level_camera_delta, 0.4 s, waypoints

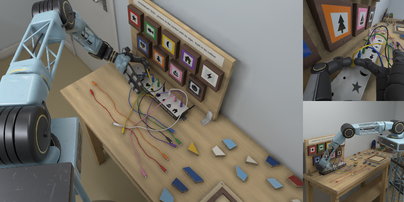R -20 1080 997, 91 30 -29, -31 1 -95, 3, tips 0 -15 159, 30 115 165, 0 11 161, -30 115 165. Base. Camera 1156, 0 80 60, 100 0 0

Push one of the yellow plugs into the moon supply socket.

R501500499500500500497t500522484i500488508m500468475r500487509 B500500500
